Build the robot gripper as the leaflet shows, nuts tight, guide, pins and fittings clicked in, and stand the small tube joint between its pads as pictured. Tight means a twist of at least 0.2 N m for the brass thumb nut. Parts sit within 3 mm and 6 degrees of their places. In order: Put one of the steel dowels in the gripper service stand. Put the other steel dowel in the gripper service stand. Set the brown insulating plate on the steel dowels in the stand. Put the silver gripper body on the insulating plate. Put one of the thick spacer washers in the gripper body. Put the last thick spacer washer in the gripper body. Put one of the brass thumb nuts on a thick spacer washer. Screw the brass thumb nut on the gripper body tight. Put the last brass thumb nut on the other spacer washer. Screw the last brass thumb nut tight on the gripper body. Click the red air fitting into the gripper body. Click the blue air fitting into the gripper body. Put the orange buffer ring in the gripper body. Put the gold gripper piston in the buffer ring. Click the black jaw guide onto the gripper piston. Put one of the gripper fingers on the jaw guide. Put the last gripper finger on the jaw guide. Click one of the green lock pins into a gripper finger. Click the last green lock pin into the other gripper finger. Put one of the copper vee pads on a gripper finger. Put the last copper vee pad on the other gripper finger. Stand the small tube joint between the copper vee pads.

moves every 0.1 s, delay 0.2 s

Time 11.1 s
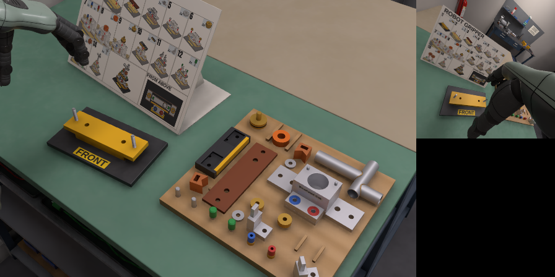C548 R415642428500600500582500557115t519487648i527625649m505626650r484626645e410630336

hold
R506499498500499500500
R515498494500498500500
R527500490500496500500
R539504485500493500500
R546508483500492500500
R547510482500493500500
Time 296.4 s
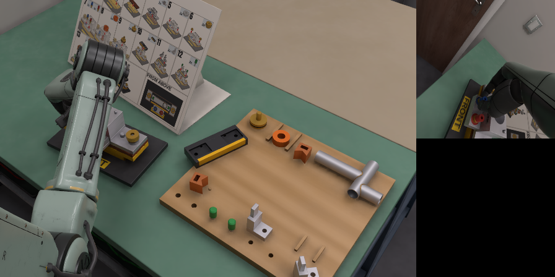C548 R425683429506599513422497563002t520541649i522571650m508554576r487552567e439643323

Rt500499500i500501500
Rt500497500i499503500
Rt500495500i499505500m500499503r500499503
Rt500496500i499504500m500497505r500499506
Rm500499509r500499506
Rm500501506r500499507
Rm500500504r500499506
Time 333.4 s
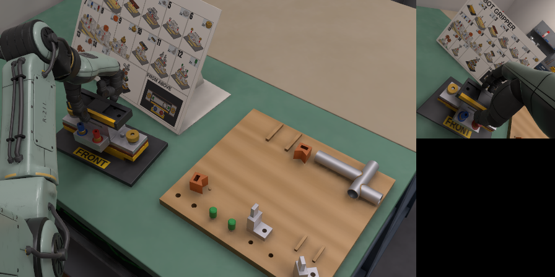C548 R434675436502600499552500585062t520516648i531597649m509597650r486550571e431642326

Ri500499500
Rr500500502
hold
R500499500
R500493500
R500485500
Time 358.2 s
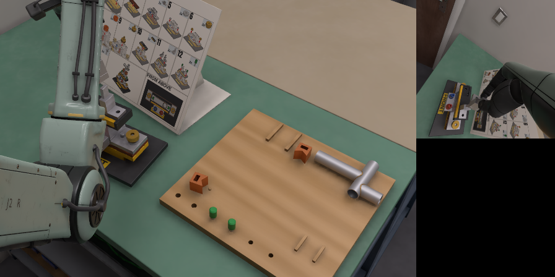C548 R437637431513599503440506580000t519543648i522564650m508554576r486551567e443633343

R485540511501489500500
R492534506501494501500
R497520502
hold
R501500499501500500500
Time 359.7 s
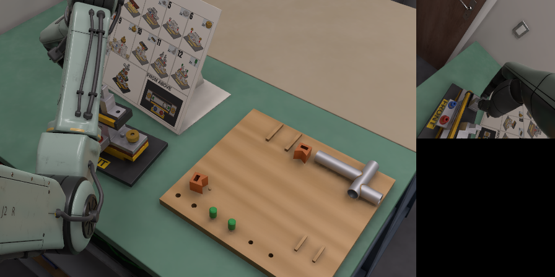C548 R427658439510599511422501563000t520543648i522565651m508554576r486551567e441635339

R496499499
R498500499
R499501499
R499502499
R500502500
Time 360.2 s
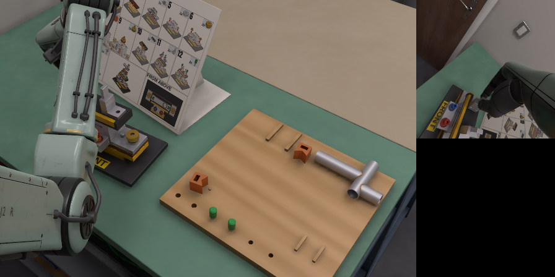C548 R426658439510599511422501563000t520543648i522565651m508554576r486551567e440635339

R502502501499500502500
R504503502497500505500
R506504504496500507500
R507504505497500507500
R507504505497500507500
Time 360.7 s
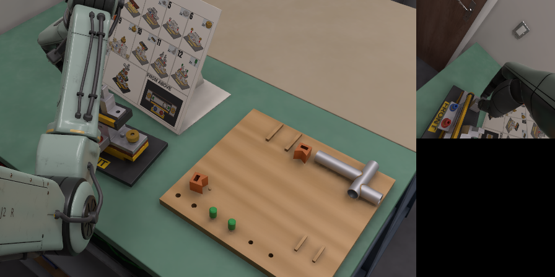C548 R426659438507599509422500563000t520543648i522564651m508554576r486551567e441635340

R506504504497500506500
R503504503498500504500
hold
hold
R500501500
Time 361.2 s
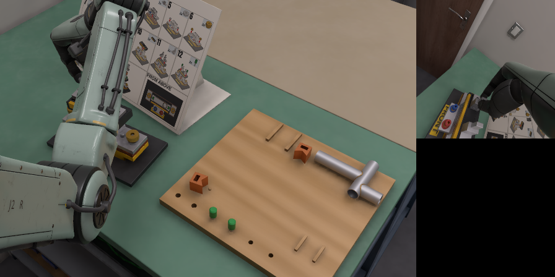C548 R429659440496600504422494563000t520543648i522564650m508554576r486551567e445633343

R500499500500499499500
R499499499
R499499498
R499499497
R499500498
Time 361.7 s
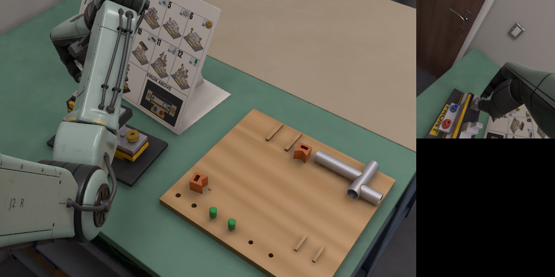C548 R429659440496600504422495562000t520543648i522564650m508554576r486551567e445633343

R499501499
R499502500
R500502500
hold
hold
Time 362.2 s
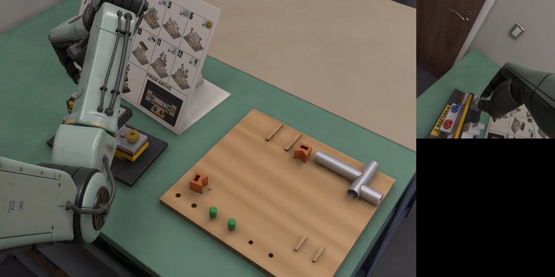C548 R428659439496600504422494562000t520543648i522564650m508554576r486551567e444633342

hold
R499500500499499499500
R499498500
R500498500499498499500
hold
R500500499500499500500
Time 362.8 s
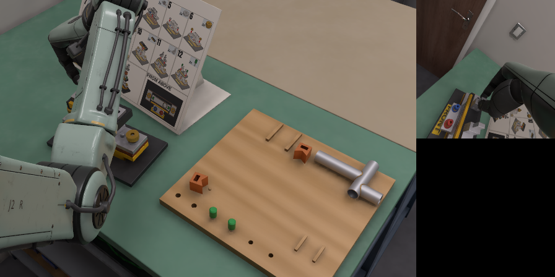C548 R428659439497600503421496561000t520543648i522564650m508554576r486551567e444633342

R500501499
R500502500
hold
hold
hold
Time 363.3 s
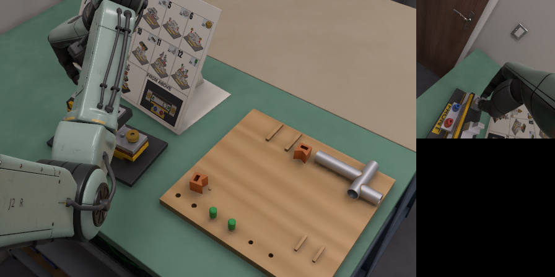C548 R428660439497600503420496560000t520543648i522564650m508554576r486551567e444632343

R501500501498500501500
R502500503495500503500
R502501504494500503500
R503502504495500503500t501510497i501491497
Rt500503499i500497499
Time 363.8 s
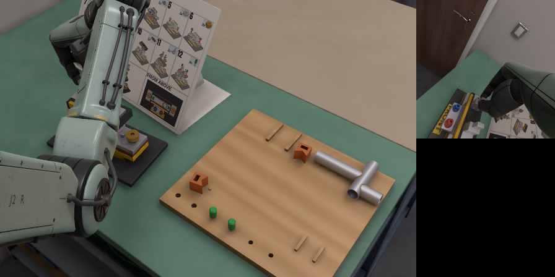C548 R428660439495600499420496560000t520543648i522564650m508554576r486551567e445631345

Rt500499500i500501500
hold
Rt501499500i500501500
hold
Rt501497500i500503500
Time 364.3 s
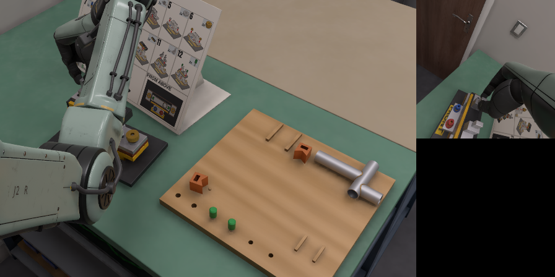C548 R429660440492600495420497560000t519541648i522566651m508554576r486551567e446629347

Rt500493500i499509499m500500502r500499504
Rt500495500i499509499m500497505r500499506
Rt499498500i499506500m500499508r500499507
Rm500500504r500499507
Rt500502500m500500503r500499506
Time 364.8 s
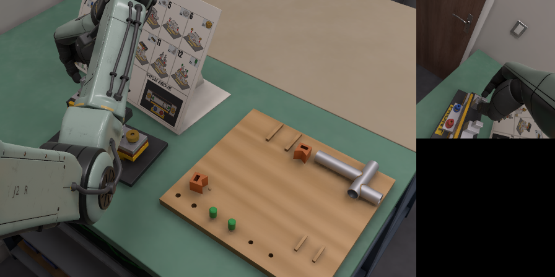C548 R429661440493600495420497560009t520535648i521573650m508553579r487550571e446629347

Rt500502500m500500503r500499504
Rr500499502
Rm500500503
R500498500m500500503
R500489501
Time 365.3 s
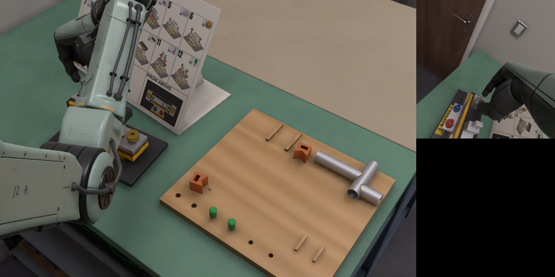C548 R429661440493600495420497560008t520537648i521575650m508552586r487549579e446629347

R501480500t500498500i500502500m500501502
R505476495500502499500t500496500i500503500
R511477490501505499500
R521483482502507498500t500498500i499502500
R529491474502510497500
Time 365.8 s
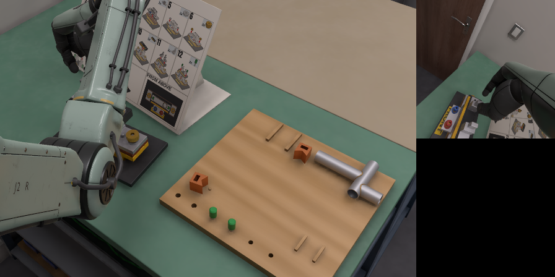C548 R430653439493600496421497561010t520535648i521577650m508552589r487548579e447628348

R535501470503512496500
R537509468503513496500
R536517469503513496500
R534523470502513495500
R534526471502512495500
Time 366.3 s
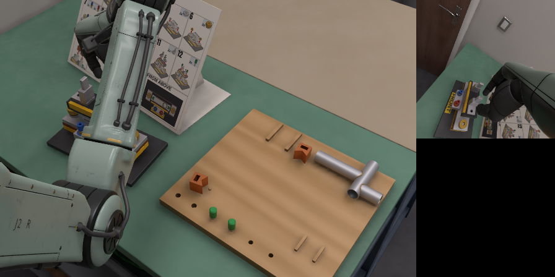C548 R446650426498600503434497575013t520534648i520579650m508553589r487548579e449637334

R534526472502512495500
R533526471501512495500
R533526471501512494500
R533527472501512494500
R533527472501512495500
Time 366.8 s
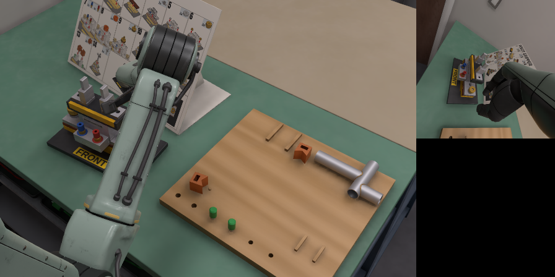C548 R465663410507600506454498589013t520534648i520579650m508553589r487548579e447646312

R534526472501512494500
R534526472501512494500
R532527473501512494500
R531527474501511494500
R524525479500509495500
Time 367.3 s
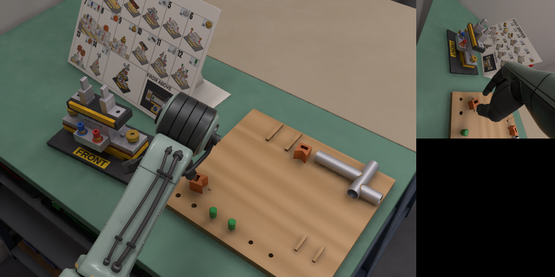C548 R483677394518598506475499597013t520534648i520579650m508553589r487548579e441649295

R517521486500507496500
R509512493
R503504498
hold
hold
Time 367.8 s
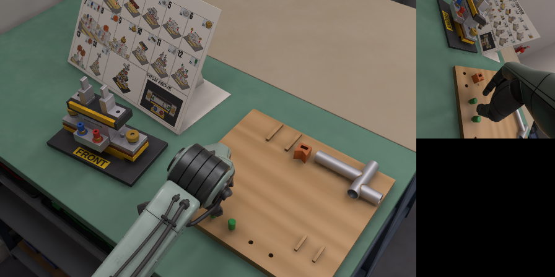C548 R495689384525597503489499599013t520534648i520579650m508553589r487548579e435650287

R496506499
R493512498499500500500
R495515498
R498514499
R500509500
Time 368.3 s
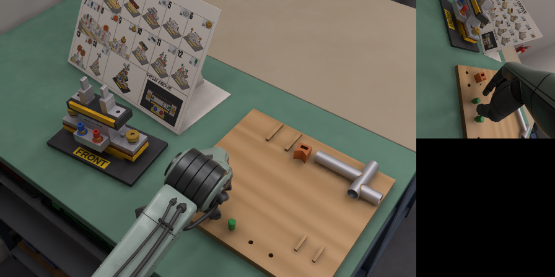C548 R494691383526597503489500599013t520534648i520579650m508553589r487548579e435650286

R500503500
hold
Rt500502500i500497500
Rt500505500i501494500
Ri501494500
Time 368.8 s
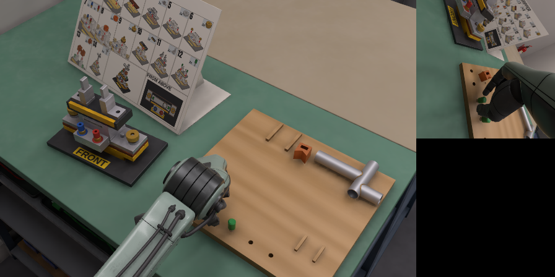C548 R493695383526597502489500599013t520534648i520579650m508553589r487548579e434650285

Rt500504500i501494500
Rt500504500i501494500
Ri501494500
Rt500501500i500497499
Rt500504499i500494498m500500498r500500499
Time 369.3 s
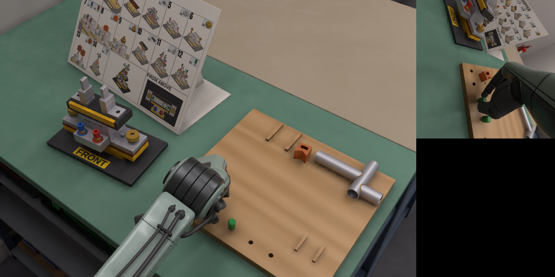C548 R493695383526597502489500599003t520539649i522570651m508553589r487548579e434650285

Rt501507498i501492497m500500496r500500496
hold
Rt501509498i502491498m500500496r500500496
Rm500500496r500500497
Rm500500496r500500497
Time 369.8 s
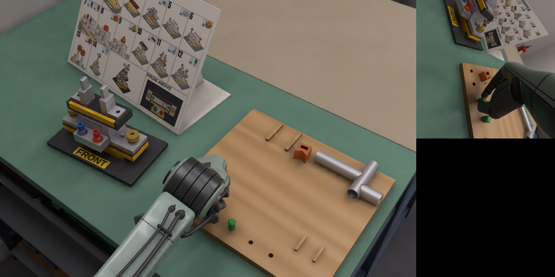C548 R493695383526597502489500599002t520539649i522569650m508553586r487548576e434650285

R500500500i501491497m500500496r500501497
R500498500
R500495500m500500497r500501497
R500492500m500500497r500501497
R500489500
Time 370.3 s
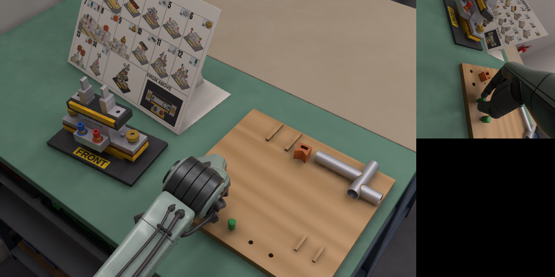C548 R493695383526597502489500599002t520540649i522569651m508553580r487549571e434650285

R498483501500501500500m500501498r500501498
R495476505500502500500
R486471513500504500500
R477468520500506500500
R470469525500508500500
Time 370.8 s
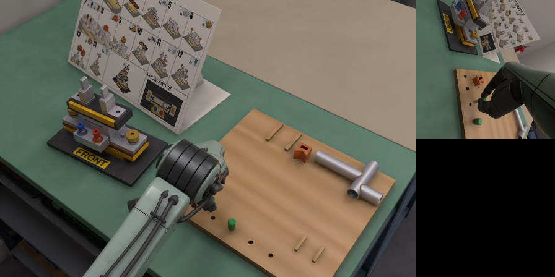C548 R491685385526597502492500600002t520540649i522569651m508554576r487551568e435650286

R467471528500509500500
R466472530500509500500
R466472530500508501500
R466473530500508501500
R466473529500509500500
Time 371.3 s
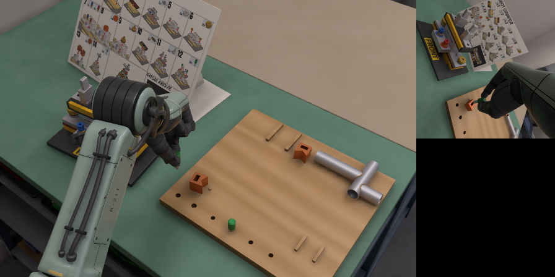C548 R474669399527596498508500600002t520540649i522569651m508554576r487551567e438649294

R465473529500509500500
R465472530500509501500
R466472530500509501500
R466473530500509500500
R465474530500509500500
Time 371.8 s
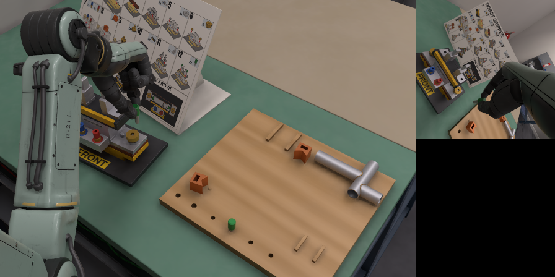C548 R456654416525597493525500597002t520540649i522569651m508554576r487551567e437646315

R464476530500509500500
R463483531500509500500
R462491532500510500500
R466501529500509500500
R472511524500507500500
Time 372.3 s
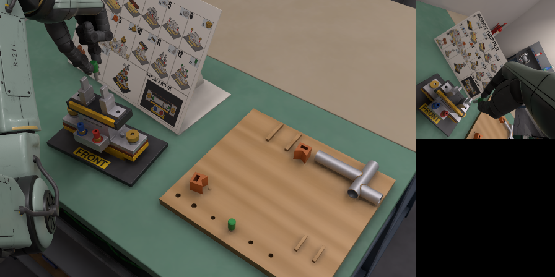C548 R436642433524596489542500591002t520540649i522569651m508554576r487551567e427635338

R480525517501505500500
R488536511501503500500
R494539505
R498534501501500501500
R500521500
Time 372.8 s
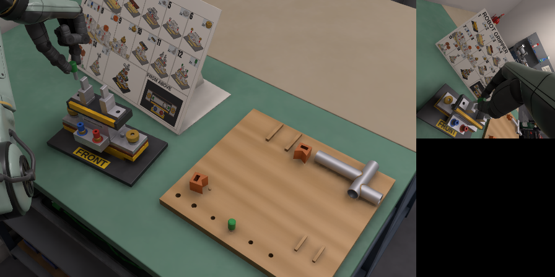C548 R424654443523596485552501585002t520540649i522569651m508554576r487551567e419629347

hold
hold
R501500499
hold
Rt502508497r500501500
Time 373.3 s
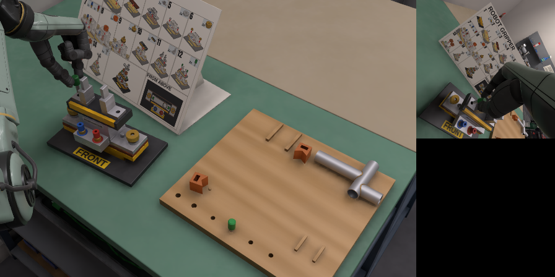C548 R424661444522596486552500585002t520540649i522569651m508554576r487551567e420631344

R500501500
R500503500
R499504500
R500504500
R500504500
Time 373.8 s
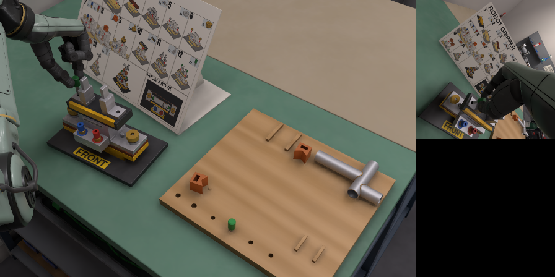C548 R424662444522596486552500585002t520540648i522569651m508554576r487552567e420631344

R500504500
R500503500
hold
hold
hold
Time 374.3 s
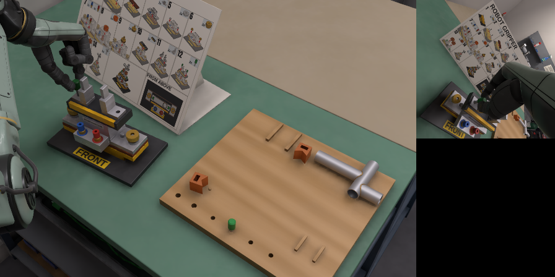C548 R424664444522596486552500585002t520540648i522569651m508554576r487552567e420631344

R500504500t502514496i501487495m500500501r500500501
R500508500t503520494i503481493
R500509499t503521493i503480492m500499500
R500510499m500500499r500500499
R500509500
R500507500i504480492
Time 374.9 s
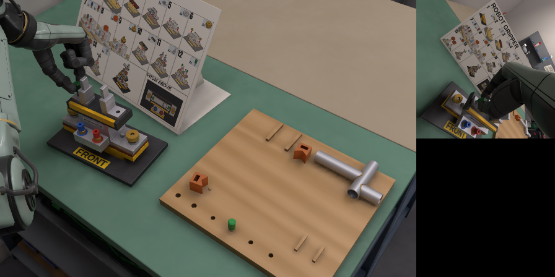C548 R424666444522596486552500585001t520541648i522568650m508554577r486552568e420631343

R501507499
R501509499
R500511499
R500511499
R500511499
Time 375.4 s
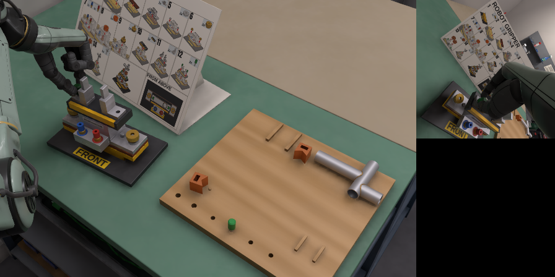C548 R423668444522597487552500585001t519541648i523568650m508554576r487552567e420632343

R501511499
Rt506520494
hold
hold
R501507499t503520494i502480492
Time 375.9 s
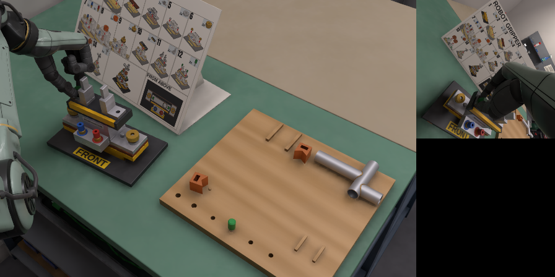C548 R423669444523597487552499585001t519541648i523568650m508554576r487552567e420632343

R501503499
R501501499
R501500499
R501499499
hold
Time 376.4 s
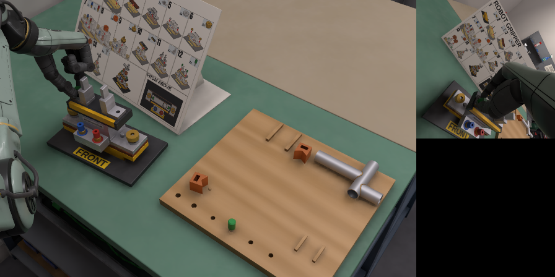C548 R423669444522597486552500585001t518540648i522567650m508554576r487552567e420632343

hold
R501502499
R501504499t502515495i502484494
R501504499t501505499i501495499
Rt500499500i500501500
hold
Ri500501500
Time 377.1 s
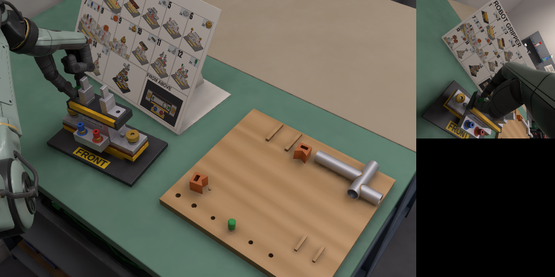C548 R423669444522597487552500585002t518540648i522568650m508554576r487552567e420632343

Rt500499500
Rt501497500i500502500
Rt501493500i499508499m500499503r500499503
Rt501495500i498510499m500498505r500499506
Rt500498500i498507499m500499509r500499506
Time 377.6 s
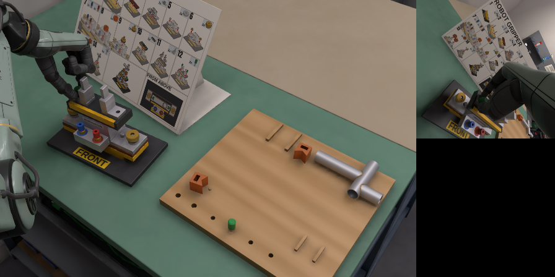C548 R424670443522596486552500585006t518537649i522571651m508554576r487552567e421632342

Rt500502500i499501500r500499507
Rt500502500m500501505r500499506
Rm500500503r500498505
Rm500500503
hold
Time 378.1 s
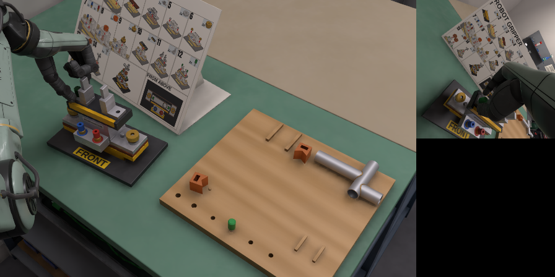C548 R424670443522596486552500585012t519534649i521579650m508553586r487550577e421632342

R500498500m500500502
R500489500
R500478500t500499500i500501500
R501470499
R503466497
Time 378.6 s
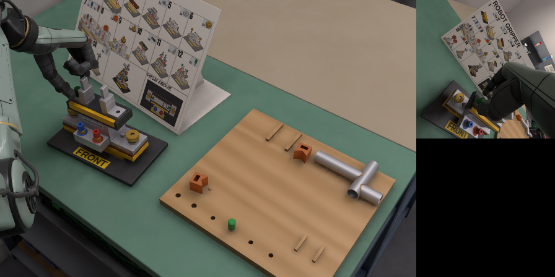C548 R424667444522596486552500585012t519534649i521578650m508552589r487548579e420632343

R509467493
R516473487
R526483479
R534492472
R539502469
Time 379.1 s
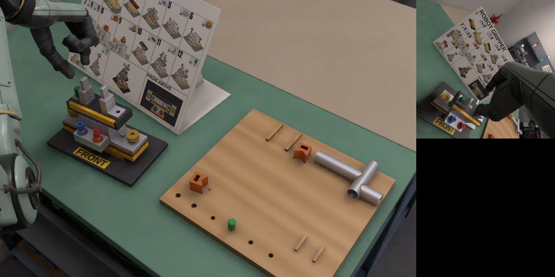C548 R429650439522597487552500586013t519534649i521579650m508552589r487548579e421631344

R539510468
R538516469
R537520470
R537521470
R537522469
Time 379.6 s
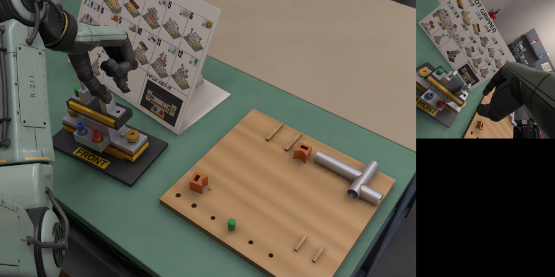C548 R449654422522597487552500585013t519534649i521579650m508552589r487548579e431640330

R537521470
R537521470
R536522470
R536522470
R536521470
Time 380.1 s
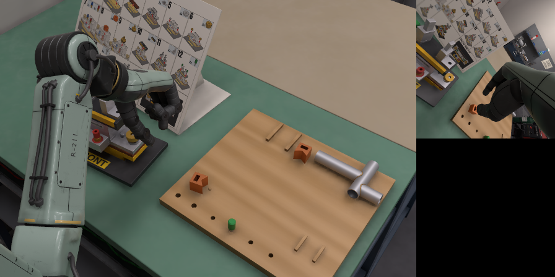C548 R469666405522597486552500585013t519534649i521579650m508552589r487548579e437647310

R536521470
R537521470
R536521471
R536522471
R534522472
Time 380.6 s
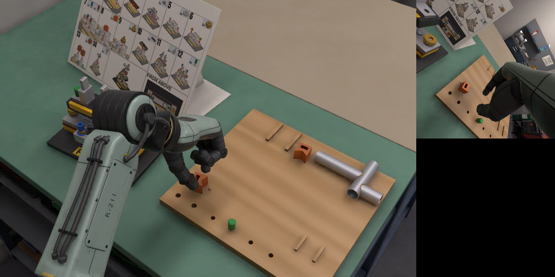C548 R489678388522597486552501585013t519534649i521579650m508552589r487548579e437649293

R527521477
R519518485501501499500
R509511493
R502503498
hold
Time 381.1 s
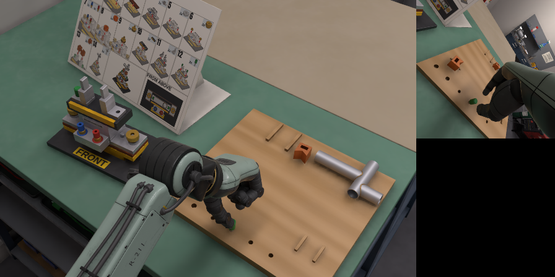C548 R504689376522597487553500585013t519534649i521579650m508552589r487548579e434650285

hold
R496506501500499500500
R494512502
R495515501
R498514501
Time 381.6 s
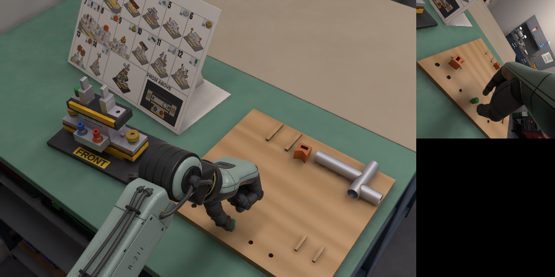C548 R503691376522597487552500585013t519534649i521579650m508552589r487548579e434650284

R500509500
R500503500
hold
Rt500502500i499499500
Rt500505500i500496500
Rt500505500
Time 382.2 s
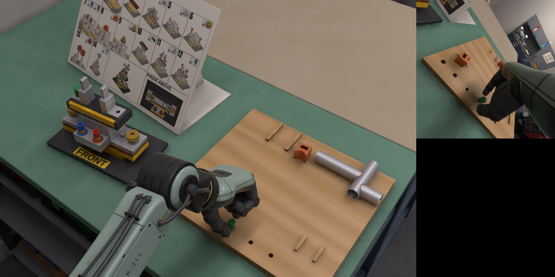C548 R502695377522597487552500585013t519534649i521579650m508552589r487548579e433650283

Rt500505500i500495500
Rt500504500i500496500
Rt500504500i500496500
Rt500504500i501495500
Rt500501499i500498499
